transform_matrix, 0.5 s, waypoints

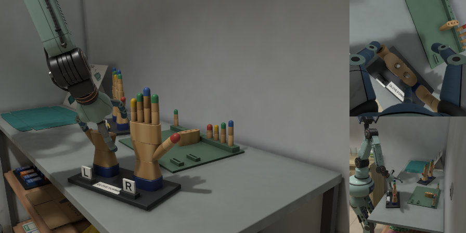R 400 -70 139, 50 42 -76, 63 -78 -2, 118, tips 0 -71 146, 55 32 147, -57 34 147. Base. Camera 24 -882 372, 59 78 -22, 79 -61 -3
matrix: 0.597 0.625 0.503 0.400 0.464 -0.780 0.419 -0.070 0.654 -0.017 -0.756 0.139; gripper: 0.118; thumb: 0.000 -0.071 0.146; index: 0.055 0.032 0.147; middle: -0.057 0.034 0.147
base: 0.000 0.000 0.000

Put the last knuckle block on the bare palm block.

matrix: 0.597 0.625 0.503 0.397 0.465 -0.780 0.419 -0.071 0.654 -0.016 -0.756 0.147; gripper: 0.126; index: 0.060 0.035 0.147; middle: -0.061 0.036 0.147
